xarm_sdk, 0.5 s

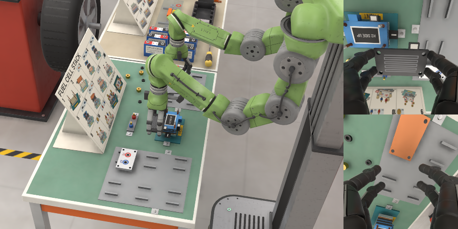R 471 -264 75, -1 1 -100, -92 -39 0, 67, tips 18 -43 147, 18 41 147, -18 40 147, -18 -40 147. L 489 79 107, 1 1 -100, 0 100 1, 91, tips 18 54 147, 18 -53 147, -18 -53 147, -18 54 147. Base. Camera 298 1325 1296, 8 -73 -67, -99 -15 5
right.set_servo_cartesian([471.4, -263.8, 74.7, 179.8, 0.7, -66.8])
right.set_gripper_position(455)
right.move_thumb(18.4, -42.8, 146.6)
right.move_index(18.4, 40.7, 146.7)
right.move_middle(-18.4, 39.8, 146.7)
right.move_ring(-18.4, -39.8, 146.7)
left.set_servo_cartesian([488.8, 79.2, 106.5, 179.5, 0.3, -179.7])
left.set_gripper_position(614)
left.move_thumb(18.4, 54.1, 146.7)
left.move_index(18.4, -52.9, 147.1)
left.move_middle(-18.4, -53.0, 147.0)
left.move_ring(-18.4, 53.8, 146.7)
base.move(0.0, 0.0, 0.0)

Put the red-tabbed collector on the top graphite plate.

right.set_servo_cartesian([480.4, -354.0, 57.7, 179.9, -0.1, -89.7])
right.set_gripper_position(465)
right.move_thumb(18.4, -43.1, 146.6)
right.move_index(18.4, 42.6, 146.6)
right.move_middle(-18.4, 42.2, 146.7)
right.move_ring(-18.4, -42.2, 146.6)
left.set_servo_cartesian([454.8, -2.0, 107.1, 179.7, 0.1, -180.5])
left.set_gripper_position(515)
left.move_thumb(18.4, 44.3, 146.8)
left.move_index(18.4, -37.1, 147.1)
left.move_middle(-18.4, -36.2, 147.0)
left.move_ring(-18.4, 36.0, 146.6)
base.move(0.1, -0.1, 0.0)
